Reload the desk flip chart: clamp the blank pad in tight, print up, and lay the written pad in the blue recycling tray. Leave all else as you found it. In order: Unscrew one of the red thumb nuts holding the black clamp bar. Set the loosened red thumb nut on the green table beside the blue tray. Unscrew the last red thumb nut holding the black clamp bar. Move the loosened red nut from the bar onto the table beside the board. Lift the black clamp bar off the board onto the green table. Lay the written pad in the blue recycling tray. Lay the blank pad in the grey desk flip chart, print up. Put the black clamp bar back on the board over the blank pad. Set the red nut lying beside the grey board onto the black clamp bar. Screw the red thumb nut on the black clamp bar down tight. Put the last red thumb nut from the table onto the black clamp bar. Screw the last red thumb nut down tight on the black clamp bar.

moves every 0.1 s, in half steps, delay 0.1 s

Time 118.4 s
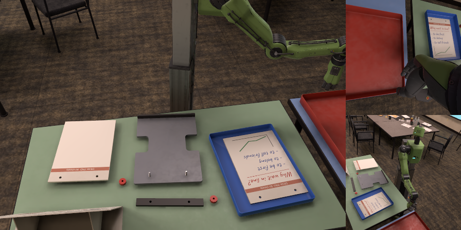C545 R686736543528579555464562430035t515522624i521572625m504572625r488572622e608690548

B453500500
B449500500
B445500500
B442500500
B439500500
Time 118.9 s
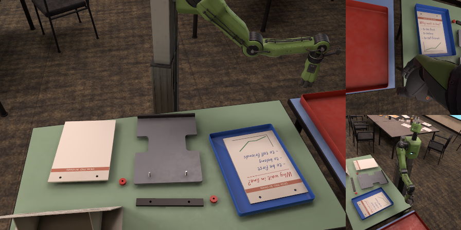C545 R660736548528579555465562430035t515522624i521572625m504572625r488572622e582690553

B436500501
B433500501
B431500500
B428500500
B427500500
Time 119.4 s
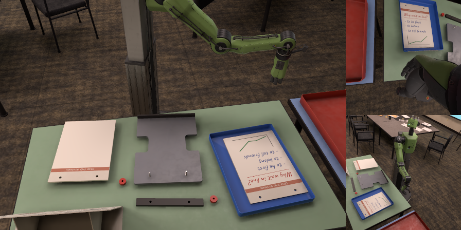C545 R625736555528579555465562430035t515522624i521572625m504572625r488572622e547690560

B427500500
B427500500
B426500500
B426500501
B427500501
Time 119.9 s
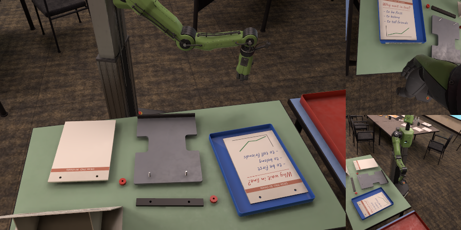C545 R581736563528579555465562430035t515522624i521572625m504572625r488572622e500690568

B429500500
B431500500
B432500500
B434500500
B438500500
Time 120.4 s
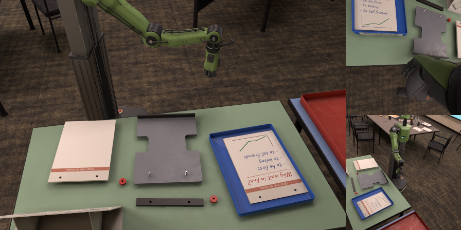C545 R547736569528579555465562430035t515522624i521572625m504572625r488572622e470690574

B441500500
R502502499 B444500500
B448500500
B452500501
B457500501
